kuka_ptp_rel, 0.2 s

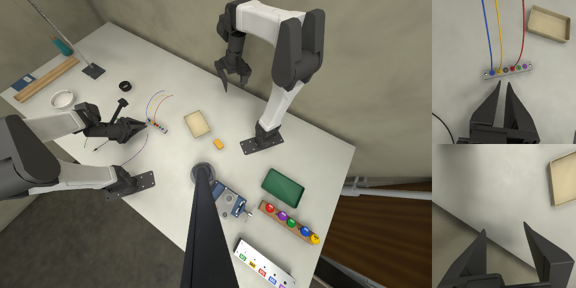R joints 10 6 98 78 87 9, 299 -243 122, -6 5 -100, -1 100 5, 75. L joints -6 -8 146 35 53 101, 297 187 44, 16 -59 -79, -97 -26 0, 14. Camera -107 -18 619, 34 -12 -93, -32 -95 0

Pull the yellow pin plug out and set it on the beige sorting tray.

L: PTP_REL {A1 1.65, A2 2.31, A3 0.25, A4 -3.74, A5 0.00, A6 2.38}
